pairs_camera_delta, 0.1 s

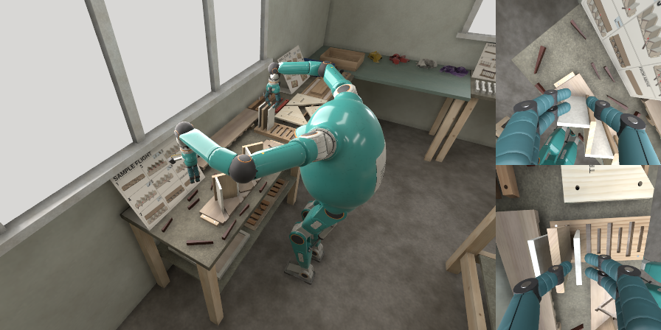R 156 -390 1772, 0 75 66, 86 34 -39, 18, tips 0 -18 146, 12 17 147, -12 17 146. L -235 52 1187, 1 76 64, -38 -59 71, 22, tips 0 20 145, 12 -19 146, -12 -19 146. Base. Camera 1064, -1 -76 -65

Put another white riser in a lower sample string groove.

R: position x=+1 y=+9 z=+8 rotation rx=+0.0 ry=-0.1 rz=+0.0 grip=+1 thumb thumb_x=+0 thumb_y=+0 thumb_z=+0 index index_x=+0 index_y=+1 index_z=+0 middle middle_x=+0 middle_y=+0 middle_z=+0 | L: position x=+0 y=+0 z=+0 grip=+1 thumb thumb_x=+0 thumb_y=+0 thumb_z=+0 index index_x=+0 index_y=+0 index_z=+0 middle middle_x=+0 middle_y=+0 middle_z=+0
